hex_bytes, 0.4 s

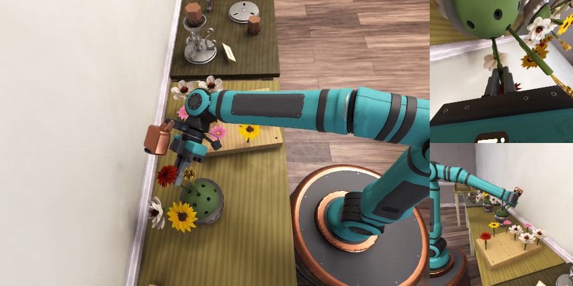R -169 667 220, -39 40 -83, 67 -49 -56, 10. Base. Camera 888, -8 89 44, 100 9 0

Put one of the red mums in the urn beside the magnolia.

8777FD82680080780EFF9800800800
